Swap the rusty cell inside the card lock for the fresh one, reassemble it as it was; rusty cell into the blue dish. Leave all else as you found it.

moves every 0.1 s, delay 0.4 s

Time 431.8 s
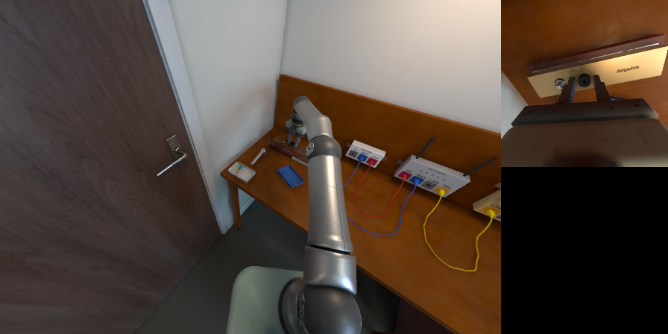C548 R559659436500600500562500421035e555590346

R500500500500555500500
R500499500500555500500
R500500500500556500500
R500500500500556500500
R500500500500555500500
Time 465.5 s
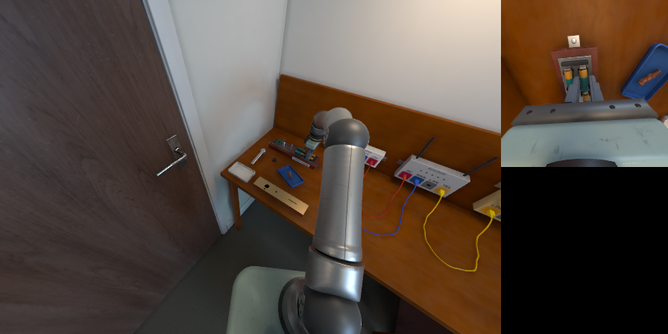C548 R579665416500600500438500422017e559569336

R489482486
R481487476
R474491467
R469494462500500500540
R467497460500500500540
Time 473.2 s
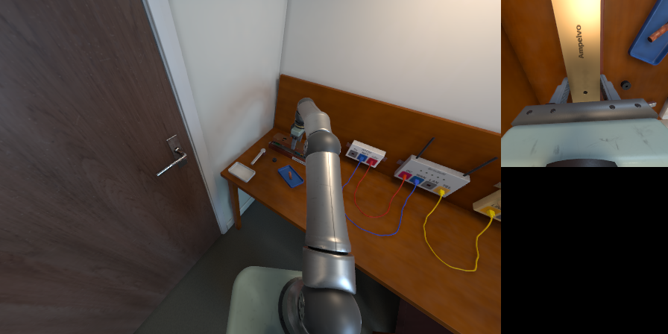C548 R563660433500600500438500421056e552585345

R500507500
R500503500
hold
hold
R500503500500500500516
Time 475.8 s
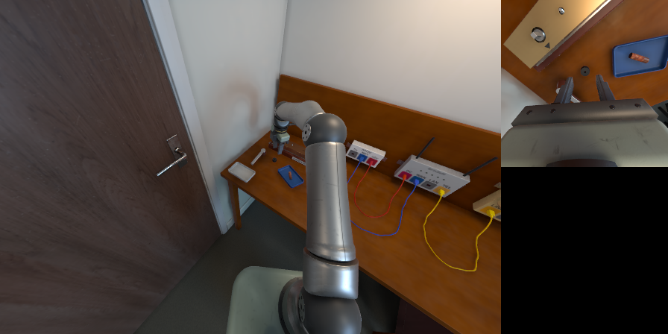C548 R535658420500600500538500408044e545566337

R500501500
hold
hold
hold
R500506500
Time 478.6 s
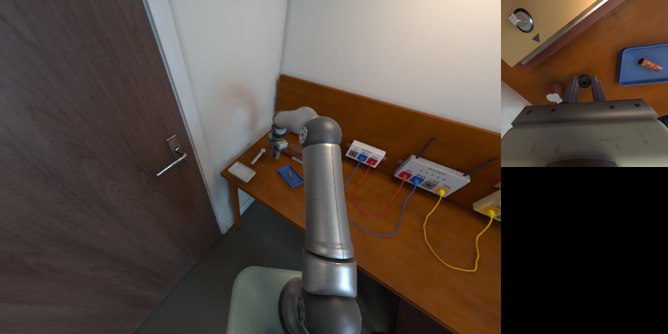C548 R534665420500600500543500410024e544568338

R533492521500466501500
R535496522501466500500
R532501521501468500500
R526505518500474500500
R520507514500481500500
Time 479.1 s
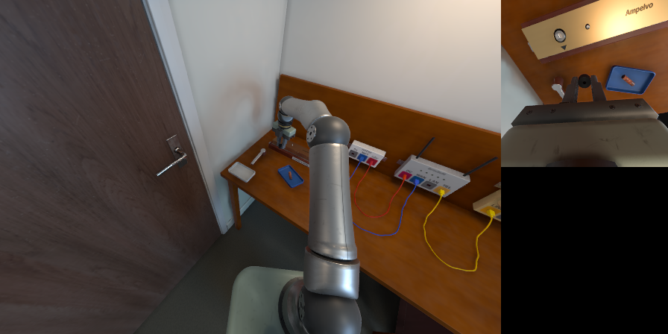C548 R542652425500600499571500429024e549570338

R512509508500489499500
R505510503
R500507500
hold
R500500500
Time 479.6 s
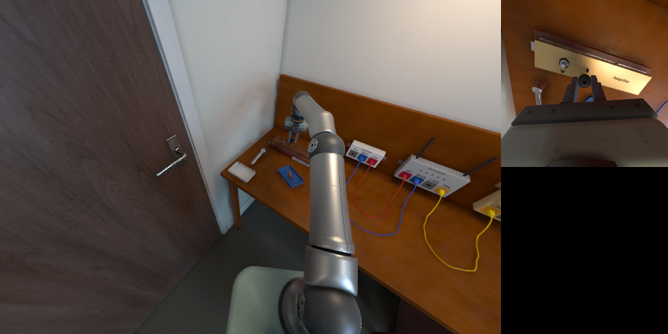C548 R558653435499600500597501475024e555588345

hold
hold
hold
R500502500
R500504500
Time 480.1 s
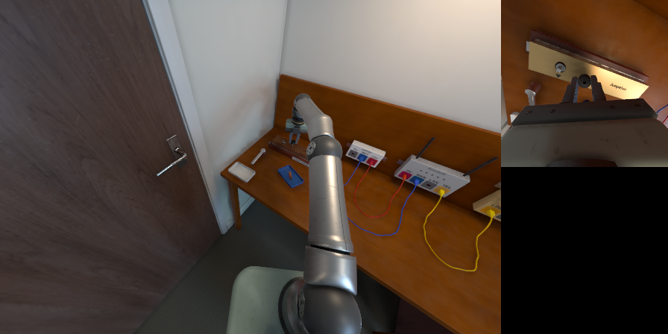C548 R560656436500600500598500478024e555590346

R500506500
R500507500
R500507500501499500500
R500505500
R500502500
hold
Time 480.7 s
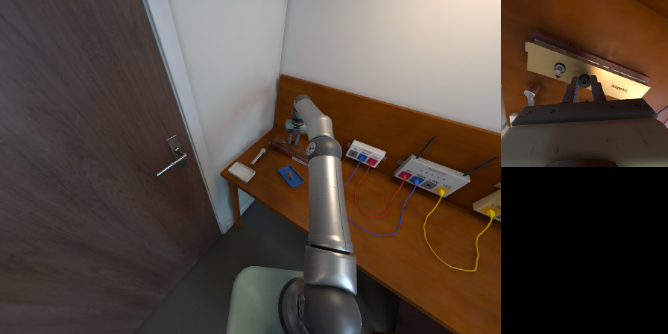C548 R559657436500600500598500478024e555591346

hold
R500502500500514501500
R500502500500529501500
R500502500500541500500
R500502500500550500500
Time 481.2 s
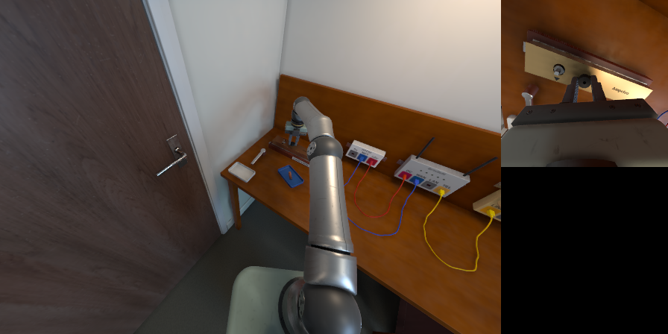C548 R559659436500600500598500479024e556590346

R500502500500555501500
R500502500500556501500
R500502500500556500500
R500502500500555500500
R499502500500555501500
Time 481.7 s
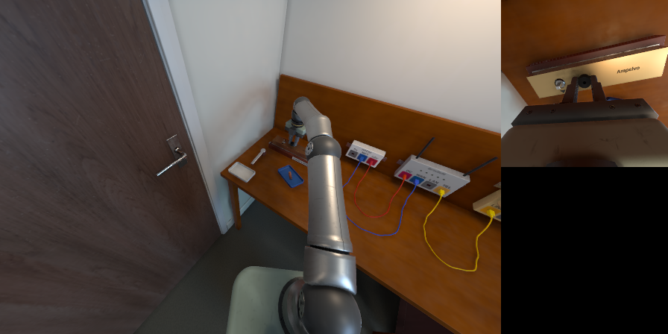C548 R560659436500600500562500422024e555590346

R500502501500556501500
R500502501500556500500
R500502501500556500500
R500502501500556500500
R500502501500556500500
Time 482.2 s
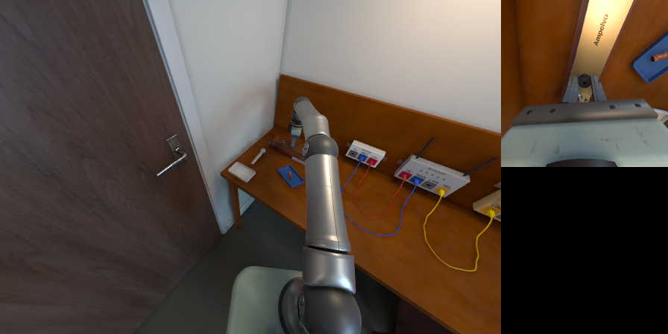C548 R559659436500600500462500407024e552589346

R500502501500556501500
R500502501500556501500
R500502501500555500500
R500502501500555500500
R500502501500556500500
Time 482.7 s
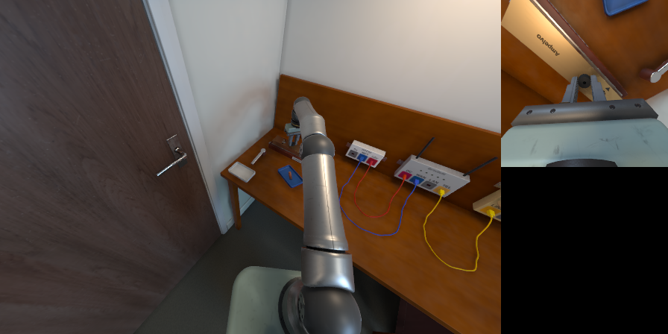C548 R560659436500600500401500487024e550589347

R500502501500556500500
R500502501500556501500
R500502501500556501500
R501502501500556500500
R500502501500556500500
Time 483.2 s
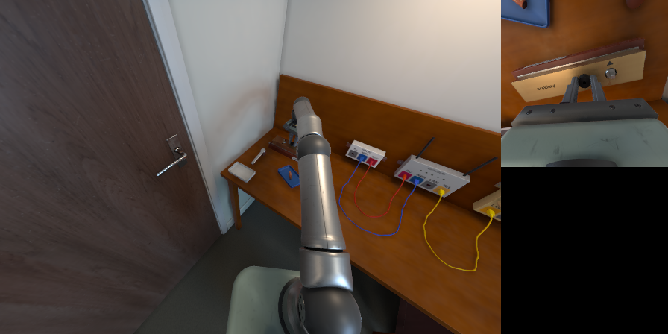C548 R559659436500600500440500580024e547590347

R500502500500556500500
R500502500500556500500
R500502500500556500500
R500502500500554500500
R500502500500545500500
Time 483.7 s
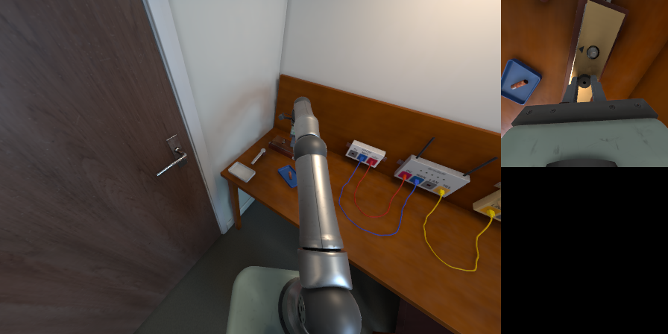C548 R559659436500600500540500592024e545590348

R500502500500534500500
R500502500500519500500
R500502500500507500500
hold
hold
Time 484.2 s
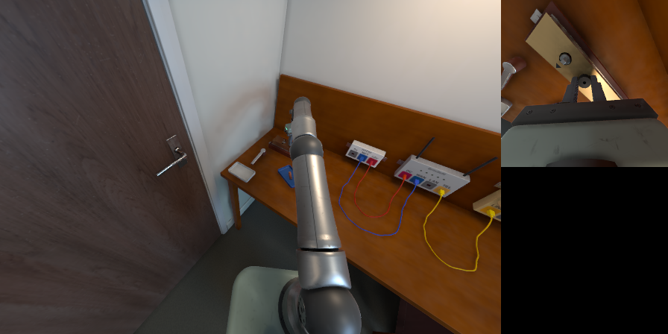C548 R559659436500600501598500521024e542591348

R500502500500500501511
hold
hold
hold
R500500500500497500500
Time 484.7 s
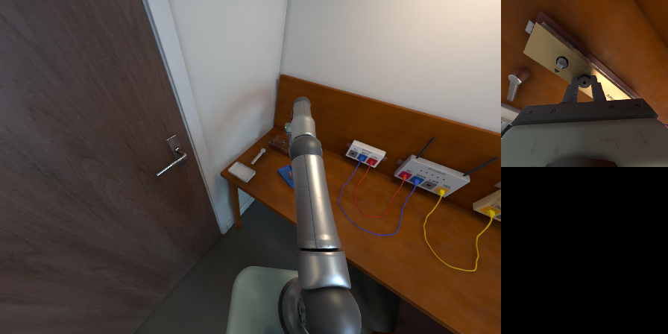C548 R559659436500600501600500510026e542591348

R500500500500486500500
R500499500500474499500
R500499500500460499500
R500500500500450500500
R500500500500446500500
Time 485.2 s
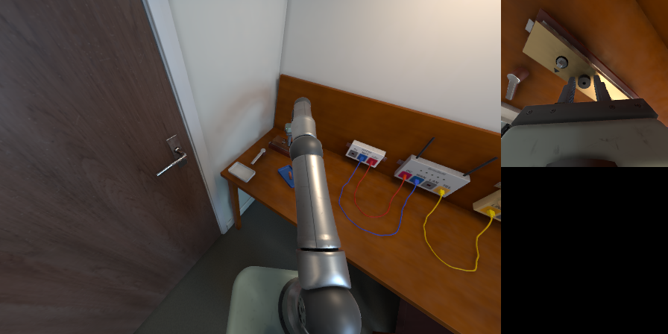C548 R560660436499600500599500515035e542591348

R500500500500445500500
R499500500500445500500
R500500500500445500500
R500499500500445500500
R500500500500445500500
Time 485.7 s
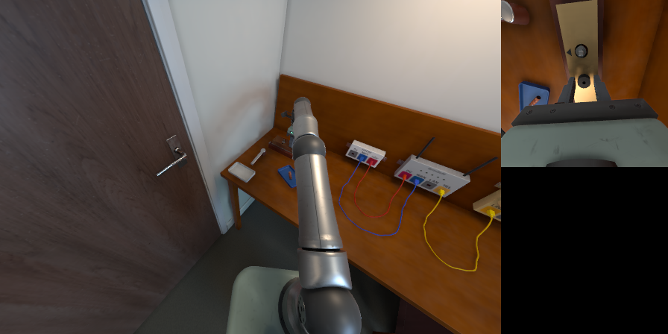C548 R559660436500600500553500585035e544590347

R500500500500445500500
R500500500500445500500
R500500500500445500500
R500500499500445500500
R500500499500445500500
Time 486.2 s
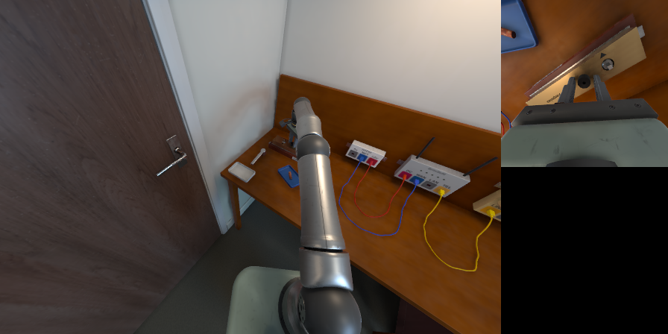C548 R559660436500600500453500588035e547590347

R500500500500445500500
R500500500500445500500
R500500500500445500500
R500500500500445500500
R500500500501445500500
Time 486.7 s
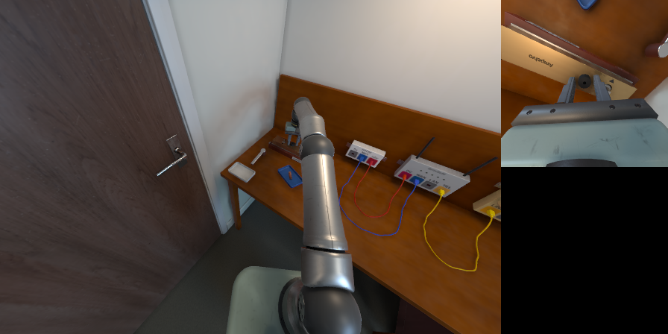C548 R559660436499600500400499503035e549589347

R500499500501445500500
R500499500500445499500
R500500500500445499500
R500500500500445500500
R500500500500445500500
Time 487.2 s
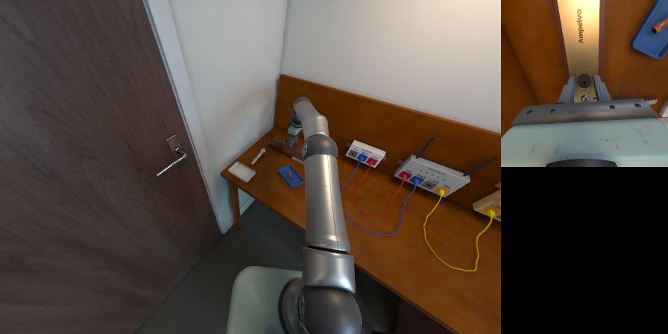C548 R559659436499600500449500414035e552590347

R500501500500445500500
R500500500500445500500
R500500500500446500500
R500500500500455500500
R500500500500466500465
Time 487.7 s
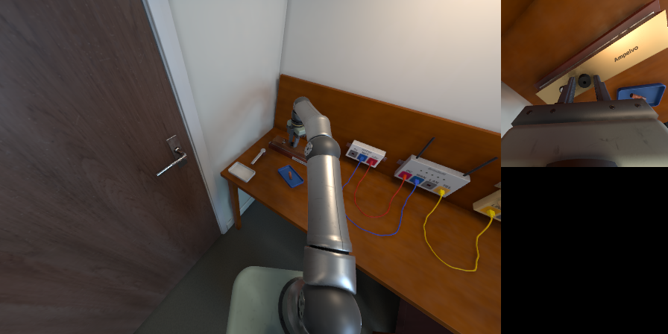C548 R559659436500600500549500413035e554590346

R500500500500481500500
R500500500
hold
hold
hold
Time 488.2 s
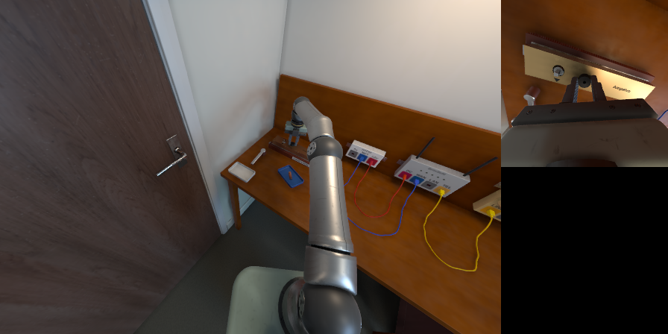C548 R559659436500600500597500477024e556591346

R500500500500514501500
R500500500500528501500
R500500500500541500500
R500500500500550500500
R500500500500554500500
R500500500500555500500
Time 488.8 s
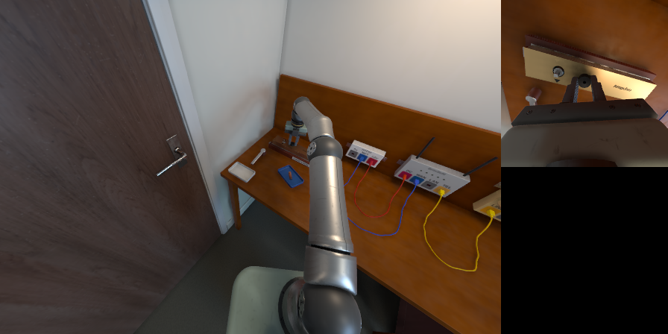C548 R559659436500600500594500465024e556591346

R500500500500555500500
R500500500500555500500
R500500500500555500500
R500500500500555500500
R500500500500555500500
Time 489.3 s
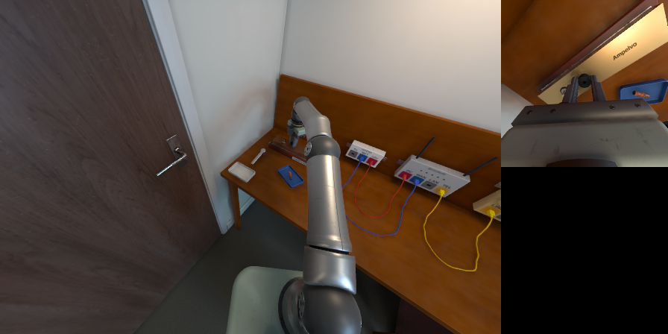C548 R559659436500600500524500403023e554590346

R500500500500555500500
R500500500500555500500
R500500500500555500500
R500500500500555500500
R500500500500555500500
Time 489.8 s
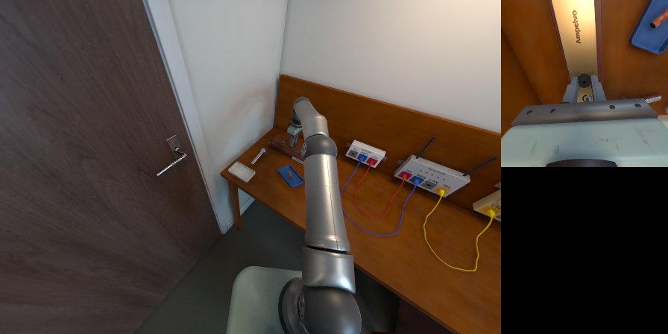C548 R559659436500600500427500431023e551589346

R500500500500555500500
R500500500500556500500
R500500500500555500500
R500500500500555501500
R500500500500555501500
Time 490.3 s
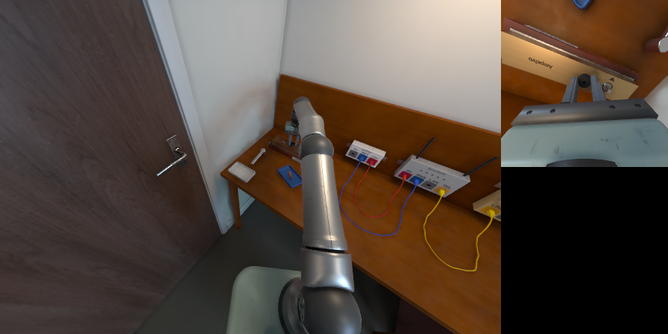C548 R559659436500600500404500529023e549589347

R500500500500555500500
R500500500500555500500
R500500500500555500500
R500500500500555500500
R500500500500555500500
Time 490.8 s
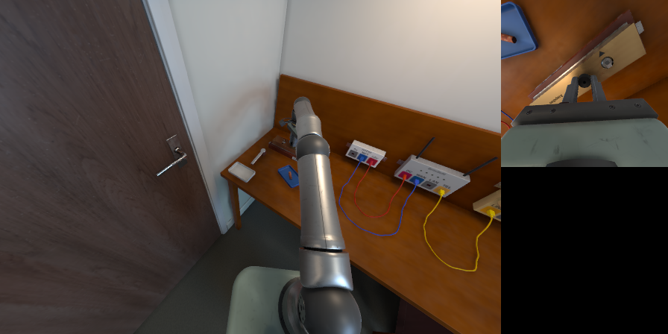C548 R559659436500600500479500598023e546590347

R500500500500556500500
R500500500500554500500
R500500500500545500500
R500500500500533500500
R500500500500518500500
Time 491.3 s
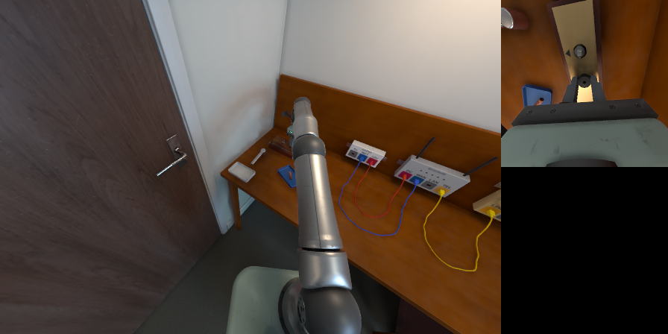C548 R559659436500600500575500567023e544590347

R500500500500506500500
hold
hold
R500500500500500500511
hold
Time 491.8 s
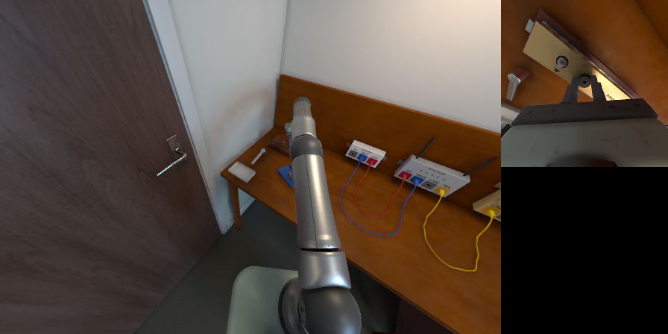C548 R559659436500600500599500510023e542590348

hold
hold
R500500500500493500500
R500500500500480500500
R500500500500466500500
R500500500500454500500
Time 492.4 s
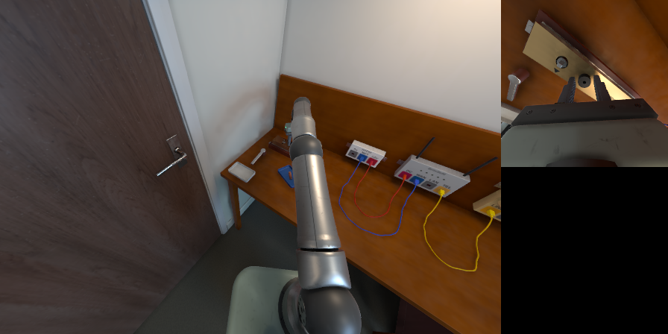C548 R559659436500600500600500510034e542591348

R500500500500447500500
R500500500500445500500
R500500500500445500500
R500500500500445500500
R501500500500445500500
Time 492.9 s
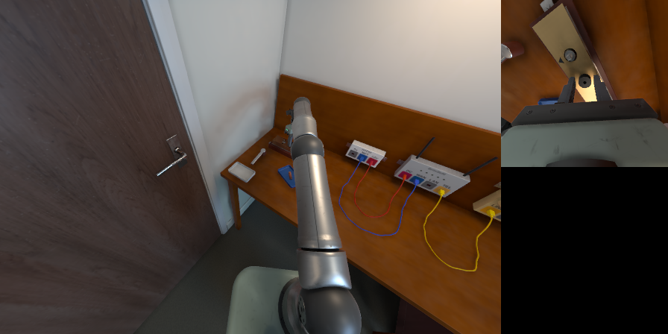C548 R559659436500600500583500555034e543590347

R500500500500445500500
R500499500500445500500
R500499500500445500500
R500500500500445500500
R500501500500445500500
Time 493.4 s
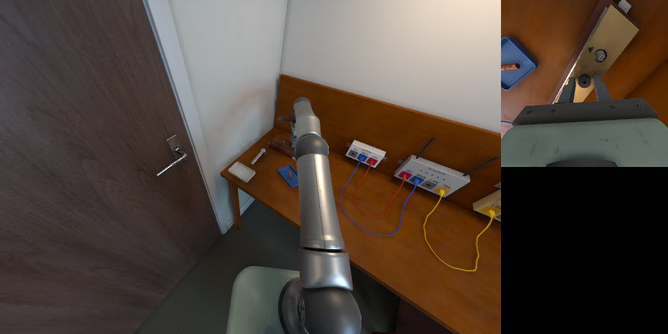C548 R560660436500600500493500600034e546590347

R500500500500445500500
R500500499500445500500
R500500499500445500500
R500500500500445500500
R500500500500445500500
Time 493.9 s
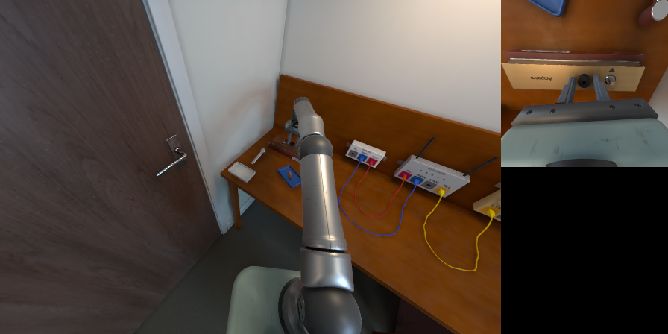C548 R559659436500600500410500543034e549590347

R500500500500445500500
R500500500501445500500
R500501500501445500500
R500500500500445499500
R500500501500445499500
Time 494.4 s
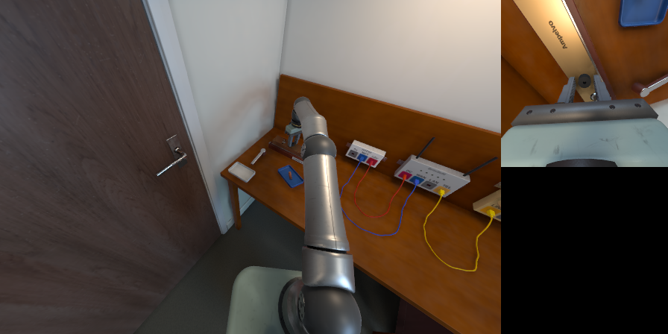C548 R559659436499600500418499443034e551590347

R500500500500445500500
R500500499500445500500
R500500500500445500500
R500500501500445500500
R500501500500450500500
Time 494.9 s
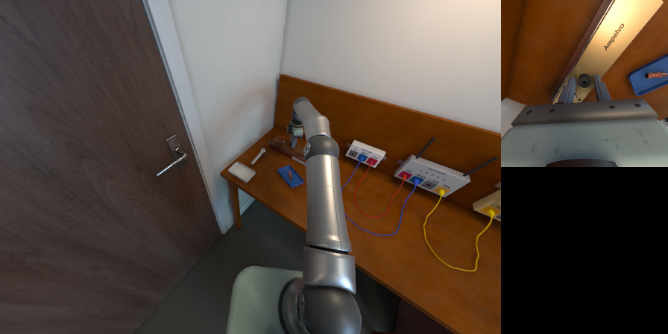C548 R559659436500600500509500400034e554590346

R500500500500460500500
R500499500500474500465
R500500500500489501500
hold
R500501500500500500500
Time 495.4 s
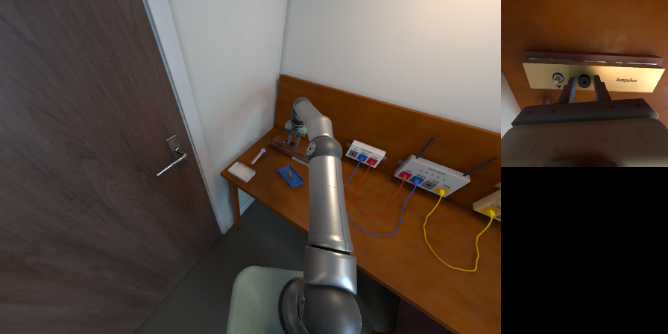C548 R559660436500600500590500457034e556591346

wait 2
R500501500500513500500
R500501500500528500500
R500501500500541500500
R500501500500551500500
R500501500500555500500
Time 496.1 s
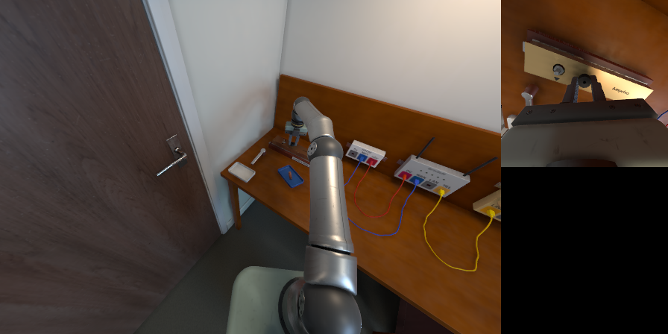C548 R559659436500600500598500479023e556591346

R500501500500555500500
R500501500500555500500
R500501500500555500500
R500501500500555500500
R500501500500555500500
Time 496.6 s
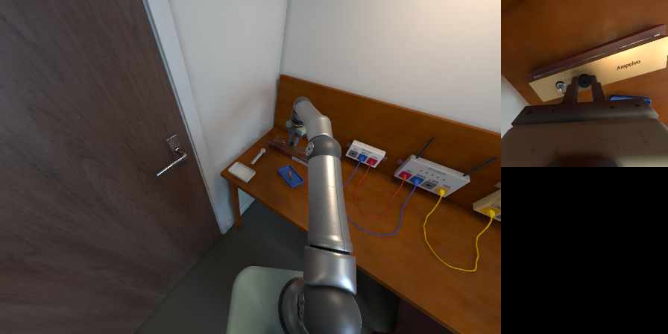C548 R559659436500600500553500415023e555590346

R500501500500555500500
R500501500500555500500
R500501500500555500500
R500501500500555500500
R500501500500555500500
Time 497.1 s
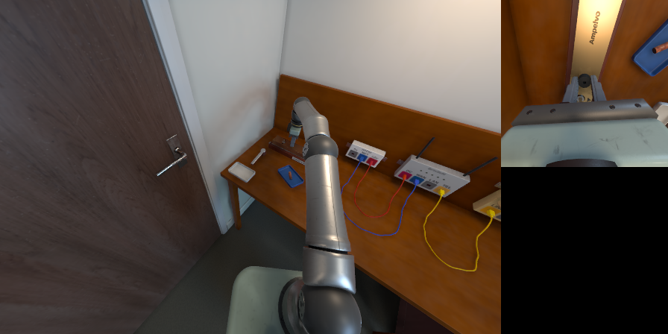C548 R559659436500600500452500412023e552590347

R500501500500555500500
R500501500500555500500
R500501500500556501500
R500501500500556501500
R500501500500555500500
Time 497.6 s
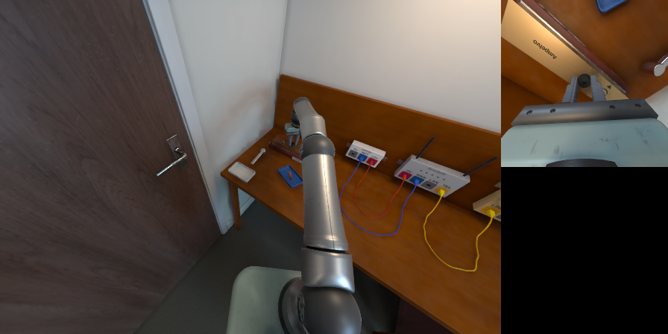C548 R559659436500600500400500498023e549589347

R500501500500555500500
R500501500500555500500
R500501500500555500500
R500501500500555500500
R500501500500555500500
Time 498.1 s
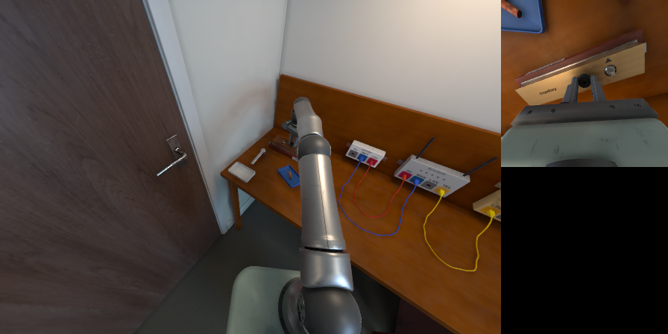C548 R559659436500600500459500591023e546590347

R500501500500555500500
R500501500500555500500
R500501500500553500500
R500501500500545500500
R500501500500534500500
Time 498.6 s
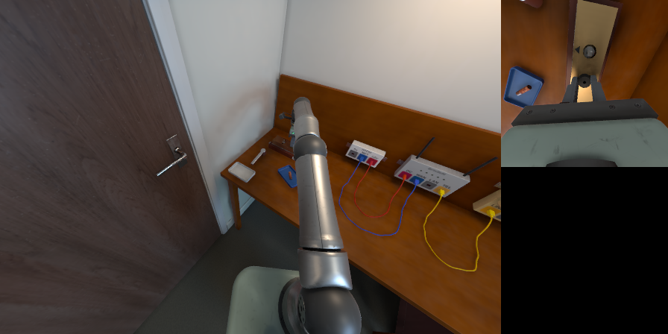C548 R559659436500600500550500587023e544590347

R500501500500519500500
hold
hold
R500501500500500500512
hold
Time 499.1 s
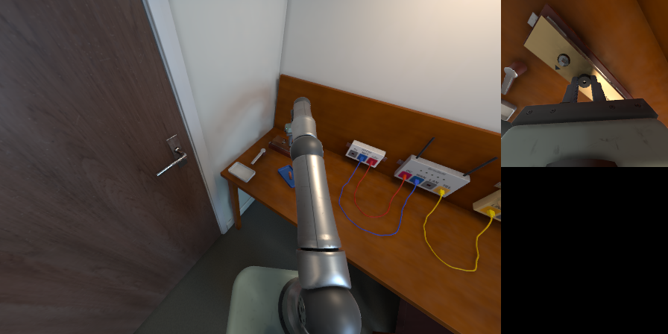C548 R559660436500600500599500515023e543591348

R500500500500497500500
R500499500500486500500
R500499500500473500500
R500499500500460500500
R500500500500450500500
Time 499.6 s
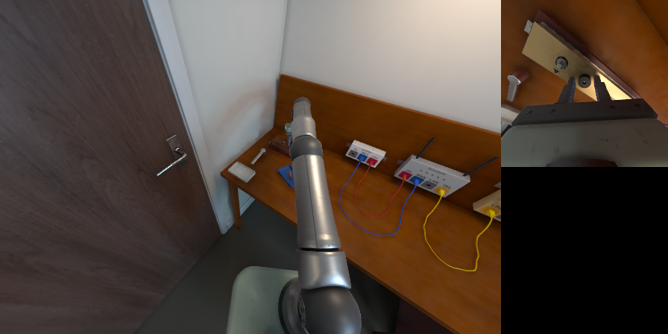C548 R559660436500600500600500509035e542591348

R501500500500445500500
R500500500500445500500
R500500500500445501500
R500500500500445500500
R500500500500445500500
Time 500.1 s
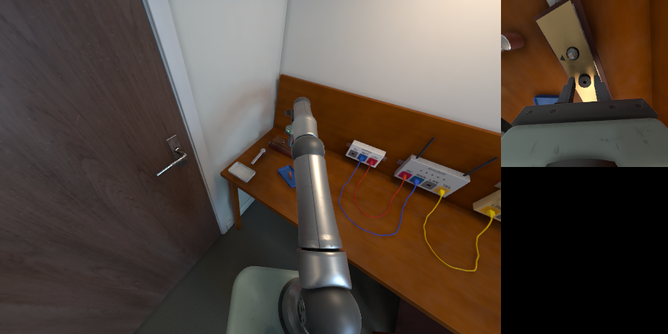C548 R559660436500600500577500563035e544590347

R499500500500445500500
R501500500500445500500
R500500500500445500500
R500500500500445500500
R500500500500445500500
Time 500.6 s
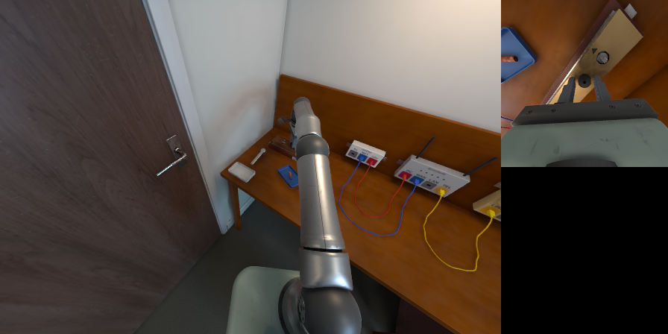C548 R559660436500600500483500598035e546590347

R500500500500445500500
R500500500500445500500
R500500500500445500500
R500500500500445500500
R500500500500445500500
